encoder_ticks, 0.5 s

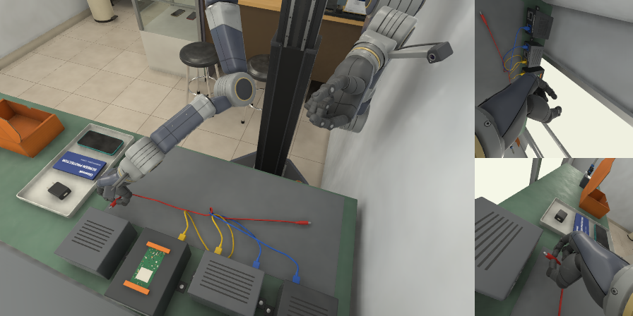R joints -28 40 61 60 -69 -62 84, 568 -340 34, 20 0 -98, -1 -100 0, 0, tips 19 36 106, 20 56 108, 6 45 62, -10 43 56, -22 42 51. L joints 6 17 -11 140 19 -86 156, 463 109 442, 78 -55 28, -40 -11 91, 8, tips 15 -30 124, 16 -64 125, 6 -44 74, -10 -41 66, -21 -40 59. Torso joints 653. Base. Camera 802 85 706, -59 -18 -78, -33 94 3
1726,2502,2746,2726,1262,1338,3001,0,19,36,106,20,56,108,6,45,62,-10,43,56,-22,42,51,2116,2243,1925,3645,2264,1068,3825,8,15,-30,124,16,-64,125,6,-44,74,-10,-41,66,-21,-40,59,653,0,0,2048

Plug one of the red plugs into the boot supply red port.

1746,2501,2730,2696,1266,1378,2977,0,21,48,100,21,45,100,6,45,62,-11,43,55,-22,43,50,2116,2243,1925,3645,2264,1069,3825,8,15,-30,124,15,-63,125,6,-44,74,-10,-41,67,-21,-40,59,653,0,0,2048
